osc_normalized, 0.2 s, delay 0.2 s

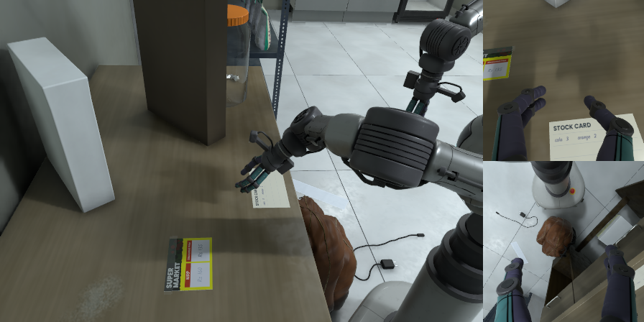R 217 25 142, 0 0 -100, 0 100 0, 83, tips 0 -50 96, 8 49 97, -8 49 97. L 410 334 55, 51 47 -72, 59 -80 -10, 41, tips 0 28 96, 8 -24 97, -8 -24 97. Camera 53 757 531, 51 -60 -61, -74 -67 4

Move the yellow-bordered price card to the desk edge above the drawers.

[0.000, 0.000, 0.000, 0.000, 0.000, 0.000, -1.00, 0.000, 0.000, 0.000, 0.000, 0.000, 0.000, 0.000, 0.000, 0.000, -0.073, 0.121, 0.026, -0.020, 0.040, -0.074, 0.37, 0.000, -0.016, 0.000, 0.000, 0.017, 0.000, 0.000, 0.017, 0.000]
